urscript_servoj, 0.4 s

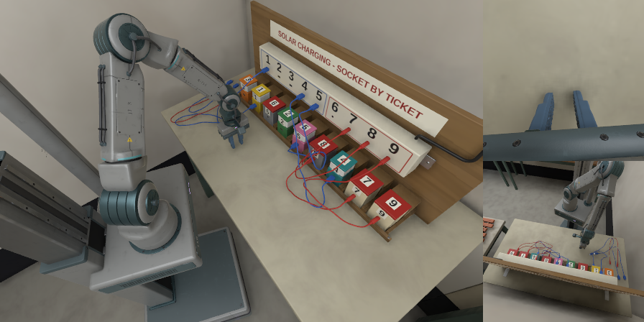R joints -72 40 -36 119 38 34 84, 385 291 22, 1 -3 -100, -96 -28 0, 27. Torso joints 494. Base. Camera 314 -368 784, 7 60 -80, 96 -25 -10
servoj([-1.2497, 0.6912, -0.6223, 2.0693, 0.6551, 0.5985, 1.4650])
rq_move(192)
set_torso([0.494])
set_base([0.000, 0.000, 0.0000])

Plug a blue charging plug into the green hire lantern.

servoj([-1.3740, 0.6651, -0.6788, 1.9384, 0.5209, 0.7489, 1.5264])
rq_move(183)
set_base([0.000, 0.000, -0.0002])
